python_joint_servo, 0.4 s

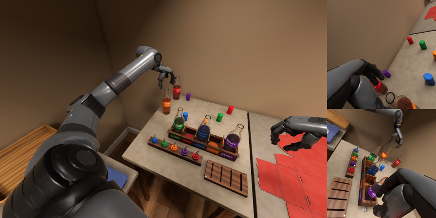R joints 84 75 -74 110 121 -52 -30, 556 -108 243, 1 6 -100, 26 96 6, 16, tips 17 31 124, 25 64 125, 6 63 125, -13 40 67. L joints 37 67 -14 82 76 -69 -8, 664 453 227, 6 -2 -100, -95 30 -7, 64, tips 17 -6 124, 27 -87 125, 6 -87 125, -13 -40 67. Torso joints 687. Base. Head 38 40. Camera 118 53 601, 60 47 -64, 61 -79 0
right.servo_j([1.464, 1.316, -1.283, 1.921, 2.106, -0.901, -0.517])
right.gripper.move(0.016)
right.move_thumb(0.017, 0.031, 0.124)
right.move_index(0.025, 0.064, 0.125)
right.move_middle(0.006, 0.063, 0.125)
right.move_ring(-0.013, 0.040, 0.067)
left.servo_j([0.638, 1.166, -0.238, 1.438, 1.320, -1.203, -0.137])
left.gripper.move(0.064)
left.move_thumb(0.017, -0.006, 0.124)
left.move_index(0.027, -0.087, 0.125)
left.move_middle(0.006, -0.087, 0.125)
left.move_ring(-0.013, -0.040, 0.067)
torso.move(0.687)
base.move(0.000, 0.000, 0.000)
head.move(0.660, 0.699)

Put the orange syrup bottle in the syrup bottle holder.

right.gripper.move(0.017)
right.move_index(0.025, 0.063, 0.125)
left.servo_j([0.629, 1.160, -0.242, 1.439, 1.311, -1.191, -0.136])
left.move_thumb(0.017, -0.007, 0.124)
left.move_index(0.027, -0.088, 0.125)
left.move_ring(-0.013, -0.041, 0.066)
